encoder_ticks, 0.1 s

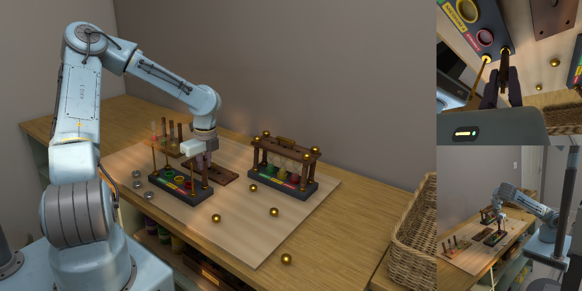R joints -59 52 -72 121 43 68 33, 480 70 125, 0 0 -100, 99 -17 1, 17. Torso joints 571. Base. Camera -135 -514 614, 67 59 -45, 65 -76 -1
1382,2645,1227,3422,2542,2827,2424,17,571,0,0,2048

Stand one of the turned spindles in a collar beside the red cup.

1385,2649,1233,3423,2550,2822,2421,0,571,0,0,2048
